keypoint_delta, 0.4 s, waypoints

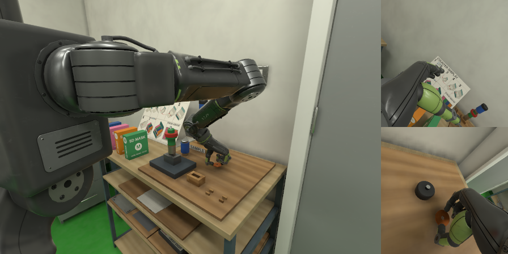R 114 387 705, 1 100 1, 100 -1 4, 19, tips 17 20 108, 18 65 108, 6 44 65, -10 41 58, -21 41 53. L -445 -7 845, 95 25 18, 17 3 -98, 96, tips 15 12 123, 21 -106 124, 4 -106 125, -13 -107 122, -28 -104 102. Base. Camera 1213, 0 29 96, 100 1 0

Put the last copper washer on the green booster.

R456437476516500496485500507t499502499i501495498m500501499r499501499l500500500 L499500500501500499502500499 B500500500
